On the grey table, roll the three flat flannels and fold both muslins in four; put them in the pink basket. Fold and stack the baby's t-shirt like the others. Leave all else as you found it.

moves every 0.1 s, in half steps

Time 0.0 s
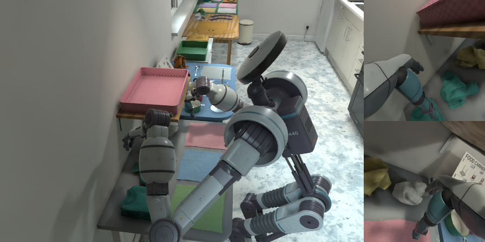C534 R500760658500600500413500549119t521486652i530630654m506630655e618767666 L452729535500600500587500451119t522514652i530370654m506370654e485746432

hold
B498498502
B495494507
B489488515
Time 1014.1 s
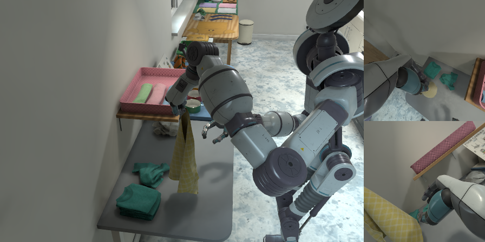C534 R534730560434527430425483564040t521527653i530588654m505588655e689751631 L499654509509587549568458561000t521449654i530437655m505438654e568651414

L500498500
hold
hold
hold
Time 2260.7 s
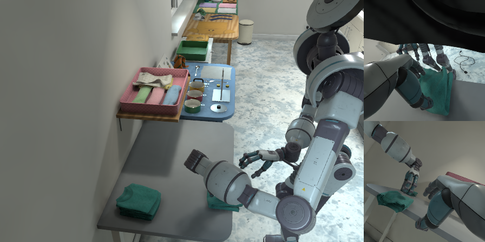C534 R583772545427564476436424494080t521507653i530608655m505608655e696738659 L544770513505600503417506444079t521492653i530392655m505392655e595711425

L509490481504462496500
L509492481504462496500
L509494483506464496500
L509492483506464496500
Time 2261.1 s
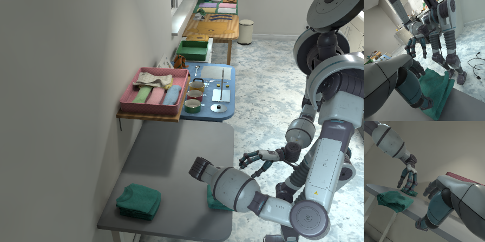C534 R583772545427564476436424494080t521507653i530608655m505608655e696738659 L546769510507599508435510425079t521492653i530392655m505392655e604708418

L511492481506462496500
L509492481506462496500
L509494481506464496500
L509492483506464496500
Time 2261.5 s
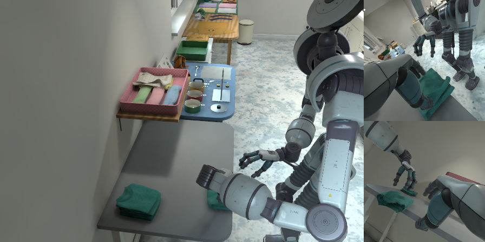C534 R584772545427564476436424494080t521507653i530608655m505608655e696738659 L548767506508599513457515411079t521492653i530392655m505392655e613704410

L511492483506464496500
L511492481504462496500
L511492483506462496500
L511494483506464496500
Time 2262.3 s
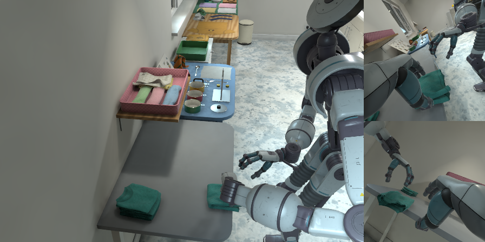C534 R583772544427564476436424494080t521507653i530608655m505608655e696739658 L553765501503597526508525404079t521492653i530392655m505392655e634690397

R499502488 L523502488514466505500
R497502488 L523504488514466505500
R497502488 L523504490514468505500e574486493
R497502486 L523504490514468503500e580494498
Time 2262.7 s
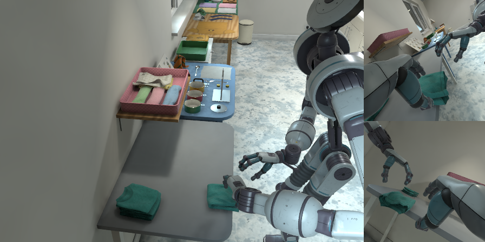C534 R582772542427564476436424494080t521507653i530608655m505608655e696740656 L557765499494593535529535411079t521492653i530392655m505392655e648685393

R497502486 L524504492516466503500e589506508
R497502488 L525504490514466505500
R497502488 L525504490514466505500
R497502488 L526504492514466503500
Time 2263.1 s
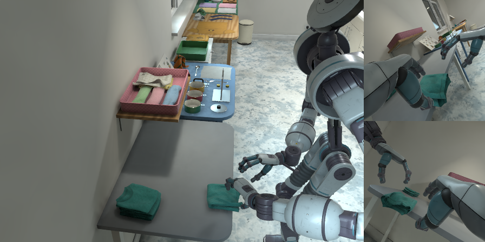C534 R582773539427564476436424494080t521507653i530608655m505608655e695741654 L562765497482589542548545425079t521492653i530392655m505392655e667687396

R497502488 L524506492514466503500
R497502486e485508493 L524506492512466503500
R497502482e476510496 L526510494512468505500e611540565
R494502478e472510494 L528514496513470511500e618554588
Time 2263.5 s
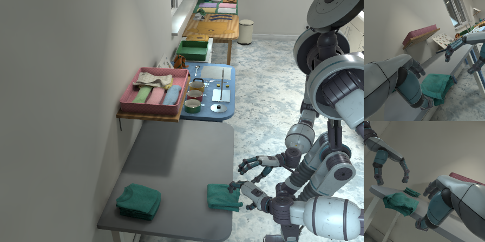C534 R581773536427564476436424494080t521507653i530608655m505608655e693743652 L566766496470584544562553442079t521492653i530392655m505392655e688694406

R492502474e469512490 L530520500515474515500e624566616
R492504470e463514489 L530524504515476517500e617570632
R492506468e467514482 L528528506513476517500e606566643
R492506468e467514482 L526526506513476519500e592558648
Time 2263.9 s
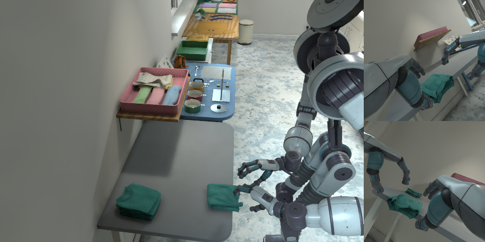C534 R580774530426563477436423494080t521507653i530608655m505608655e686746649 L571770496452575546564565459079t521492653i530392655m505392655e712707432

R492504468e475512480 L526526506513476517500e579550651
R494506466e480512475 L528530504513474517500e567544656
R492504470e475510480 L524524504513476515500e550534641
R497504482e479506491 L516516505509486509500e526518584
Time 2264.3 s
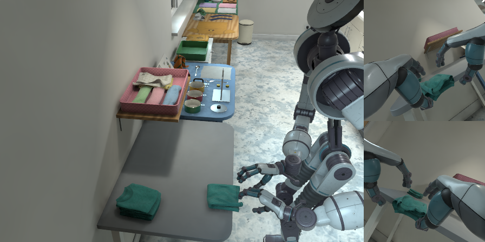C534 R578775524426564476436424494080t521507653i530608655m505608655e681748645 L576775497437564543561576477079t521492653i530392655m505392655e726716462

L504506502e508506528
R500500498
hold
hold
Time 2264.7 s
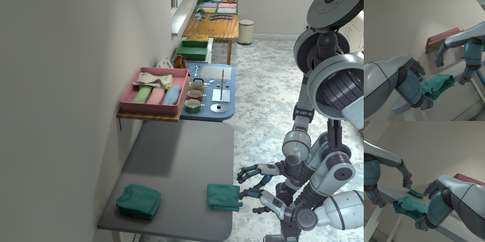C534 R578775523427564477436424494080t521507653i530608655m505608655e679748644 L575775497436564543561576477079t521492653i530392655m505392655e727717466

R500500502i500501500m500501500 L500502504
R496508504498500502500t500496500i500504500m500505500 L499510514500500502500t500503500i500497500m500497500
R492516507498500504500 L496520526500500504500
R488522507500500506500 L494526532502500504500
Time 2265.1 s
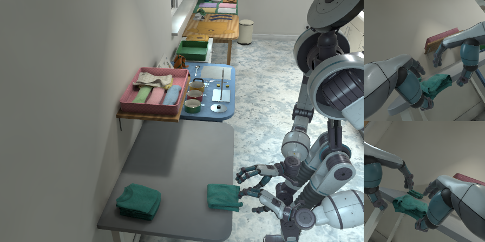C534 R577777524425562476437422495087t521504653i530612655m505612655e679748645 L575778501435562543559577478084t521494653i530390655m505390655e727719469

R490522507 L494526534502500504500e490522535
R492520507500500504500 L496526532502500504500e490520531
R492516507498500504500 L498526526502500504500e490518531
R494512504 L497524518e490516523
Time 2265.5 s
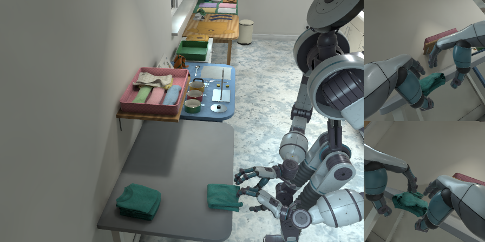C534 R575781525423560476440420495088t521504653i530612655m505613655e676749645 L574783507433560544557579479085t521495653i530389655m505389655e725723477

R496506502 L495522514e491512515
R500504500 L499522510e491510509
R498500500 L498520504e492508507
L500520500
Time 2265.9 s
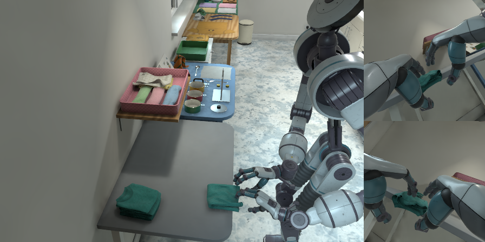C534 R575782526423560476440420495088t521504653i530612655m505613655e676748645 L574787508433560544557579479085t521495653i530389655m505389655e723726479

R498504498 L498516498
R494506496 L498512494
R492508495 L497508490
R492510495 L497504486
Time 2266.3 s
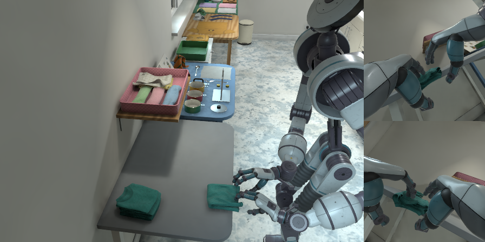C534 R574783525423560476440420495088t521504653i530612655m505613655e675749644 L573790507433560544557579479085t521495653i530389655m505389655e721727480

R492512495 L497502484
R492510495 L497502482
R492510495 L499502482
R494508496 L499500484
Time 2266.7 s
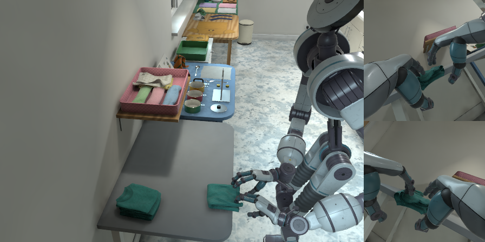C534 R572785524423560476440420495088t521504653i530612655m505613655e674750643 L573790503433560544557579479085t521495653i530389655m505389655e721727478

R496504498 L499500486
L497500486e497500488
L497502484e495500486
L497502484e495500488
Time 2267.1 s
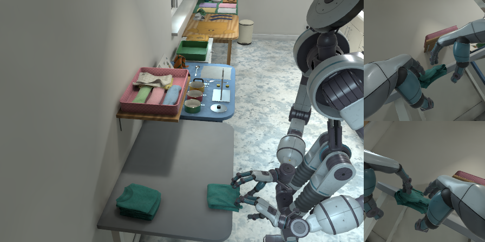C534 R572785524423560476440420495088t521504653i530612655m505613655e673750642 L572790500433560544557579479085t521495653i530389655m505389655e720727476

L497500484e497500492
L499502484e497500492
L499500486e498500494
L497498492e498500496
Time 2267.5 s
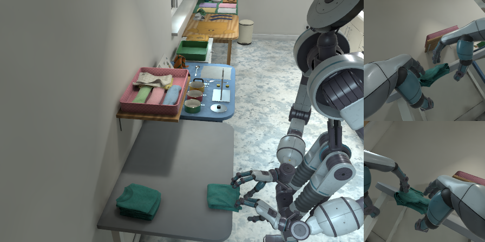C534 R572785524423560476440420495088t521504653i530612655m505613655e673750642 L572790498433560544557579479085t521495653i530389655m505389655e719727474

L500502496
hold
hold
R492506499 L488496507t500502500i500498500m501498500
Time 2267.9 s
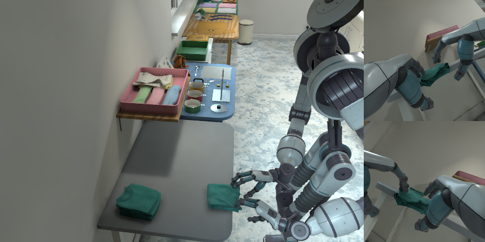C534 R572785524423560476440420495088t521504653i530612655m505613655e673750642 L572790497433560544557579479085t521495653i530389655m505389655e719727474

R486512499 L477494512
R482516499 L469490514i500499500
R482516499 L469492512
R478512500 L469498510e479512491
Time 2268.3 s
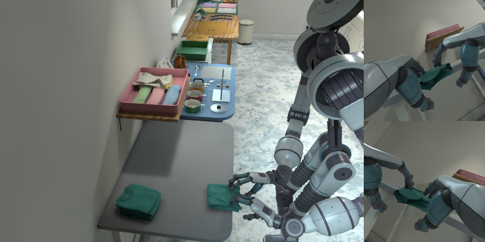C534 R568788523423560476440420495088t521504653i530612655m505613655e671750641 L566789500433560544557579479088t521496653i530388655m506388655e716729474

R474508500 L471504510e478514494
R470508500 L470506508e476516496
R470508500 L470508508e476516498
R470504500 L470504506e478514498
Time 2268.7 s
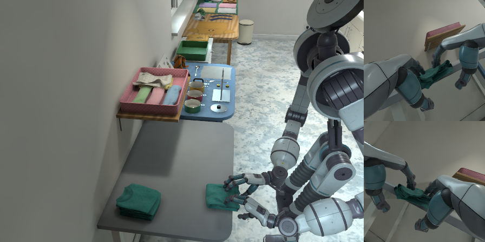C534 R562790523423560476440420495088t521504653i530612655m505613655e667751640 L559790502433560544557579479088t521496653i530388655m506388655e711732473

R472500502 L472502506e478512496
R474500502 L474502506e482510495
R474500502 L474500506e480512495
R474500502 L474500506e480512495
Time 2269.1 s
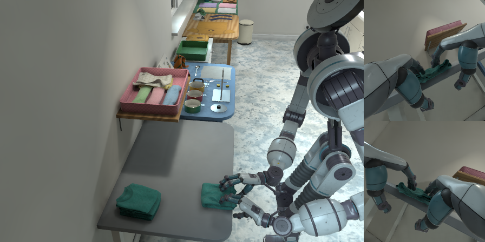C534 R557790523423560476440420495088t521504653i530612655m505613655e664751639 L554790503433560544557579479088t521496653i530388655m506388655e707735472

R474498502t500501500i500499500m501498500 L476500504t501498500i500501500m500501500e484508495
R486494501t500505500i500496500m501495500 L486494503t501495500i500504500m500505500e492502495
R500490500m500495500 L498490500t500495500i500504500e502496494
R508488501t501500500i500501500m499500500 L508488497i500502500m500501500e510492493
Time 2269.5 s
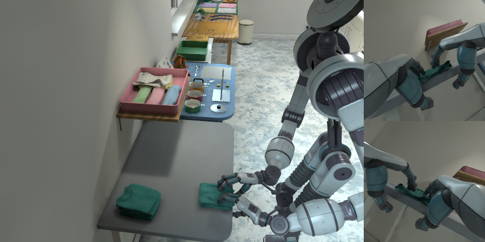C534 R554789524423560476440421495080t521508653i530609655m506608655e663751639 L552789503433560544557579479080t521492653i530391655m506392655e705736471

R508486501t501507500i500496500m500498500 L508486497t500489500i500507500m500503499e510494495
R510490499t500501500i500499500 L510488497t500498500i500503500e512494497
R512496499t500503500i500496500m500495500 L510494497t500497500i500504500m500505500e512494499
R510494499t500503500i500496500m500495500 L512494497t500498500i500502500m500501500e510494501
